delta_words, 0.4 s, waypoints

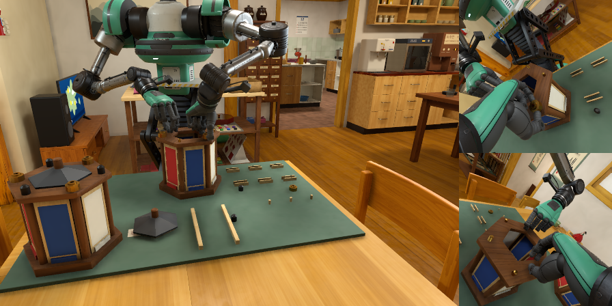R -194 257 953, 18 97 -19, 66 -26 -70, 12, tips 15 35 123, 24 62 125, 6 62 125, -10 40 66, -21 39 60. L -75 273 886, -4 100 -1, 42 0 -91, 11, tips 18 -29 106, 18 -65 107, 7 -45 63, -11 -43 56, -22 -42 51. Base. Camera 468, 0 34 94, 100 0 0

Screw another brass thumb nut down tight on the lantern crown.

R down 7 near 1 tipaway 0 open 11t500489503i500500500m500500500r500500500l499500500 L right 3 down 2 cw 52 tipright 1 close 11t500489495i502512495m500500501r500500500l500500500 B500500500
